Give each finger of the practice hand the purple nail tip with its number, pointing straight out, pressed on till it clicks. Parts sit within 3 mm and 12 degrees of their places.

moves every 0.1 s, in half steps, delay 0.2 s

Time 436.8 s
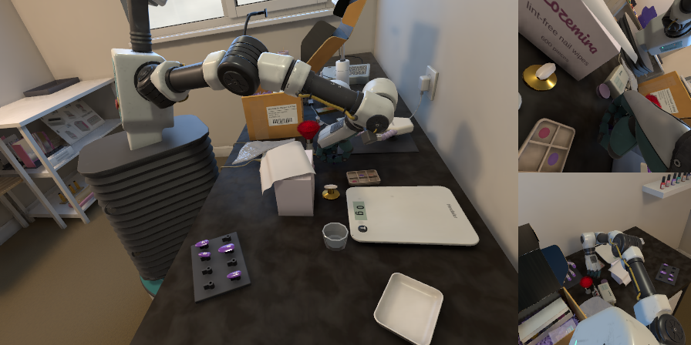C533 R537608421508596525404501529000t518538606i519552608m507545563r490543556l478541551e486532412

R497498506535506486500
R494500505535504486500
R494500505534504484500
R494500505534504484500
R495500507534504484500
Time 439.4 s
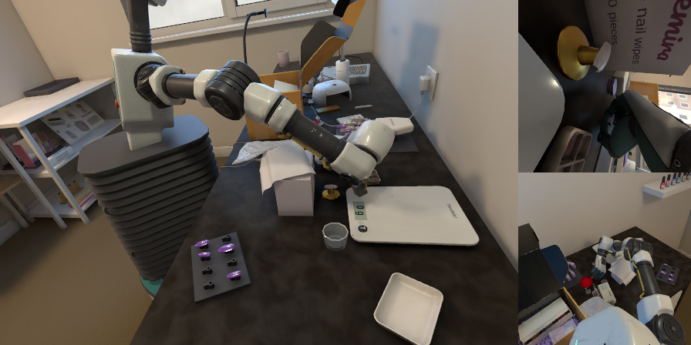C533 R538610424529567569407503536000t518539605i519551607m507545564r490543556l478541551e480541402

Rt500502499
Rt500503499
Ri501497498m499500500r500500499
Rt501504498i501496498m500500499l500500499
Rm500500498r500501498l500501498
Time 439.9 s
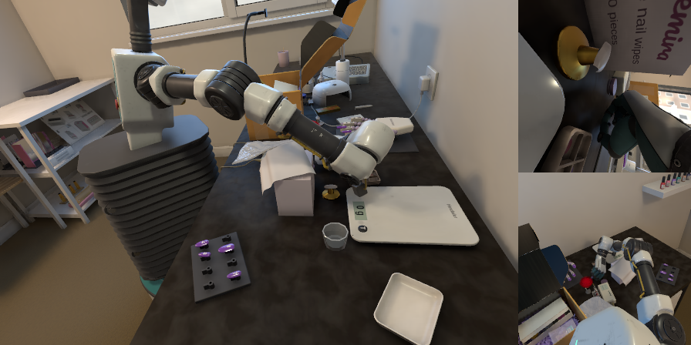C533 R538610424529567569407503536000t518539606i519551607m507544567r490542560l479540554e480541402

Rt500503499i500497499m500500497r500501497
R494496499498500502500t500502499i500498499m500500499r500500499
R494496497496500502500m500500501r500499501l501499501
R493494495494500503500i500499499m500500503r500499502l501499502
R493494493492502505500t500503499i500497499
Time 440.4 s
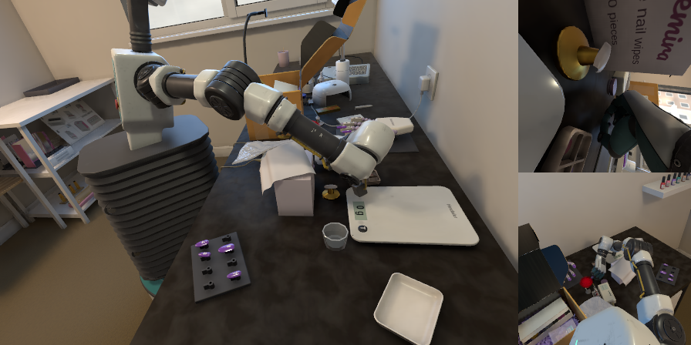C533 R538610424528567568407502536000t518539606i519550608m507544565r490542557l478541552e480541403

R493494493490502505500i500498499
R493496493489500507500t500502499r500500501
R491496493487500507500
R491496495487500507500t501503499i501497498
R493496495487500506500m500500499r500500499
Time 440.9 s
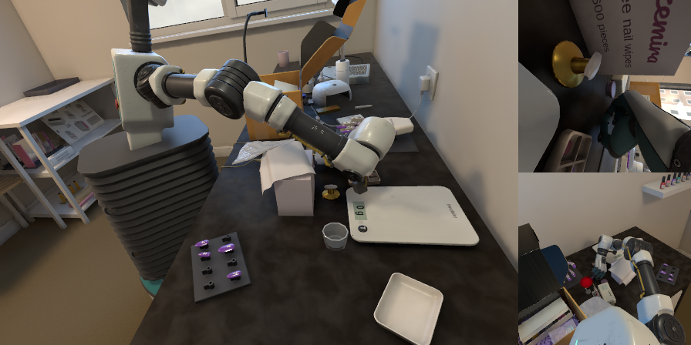C533 R537610421525574563407500536000t517539606i519551608m507544567r490541560l479540554e480540403

R493496495487500506500t501504498l500500499
R494494497487500506500i500496498m500500498r499501498l500501498
R494492499488500503500t500504498m500500497r499501498
Rt500502499i500498499
Rt500501499i500499499m500500501r500500501l500500501
